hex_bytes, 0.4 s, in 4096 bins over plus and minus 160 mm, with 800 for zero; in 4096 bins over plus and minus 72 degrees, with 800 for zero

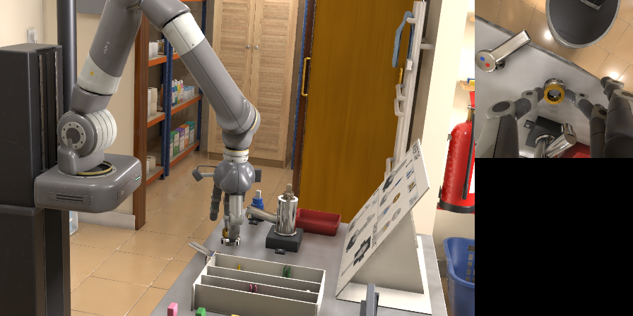R 18 565 1386, -1 100 0, -16 0 99, 35, tips 0 -30 176, 30 95 176, 0 29 178, -30 94 176. Camera 604, 2 27 96, 100 -6 0

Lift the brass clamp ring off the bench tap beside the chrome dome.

7FE800834800800800BE98006F884E80080080080099088E800800800
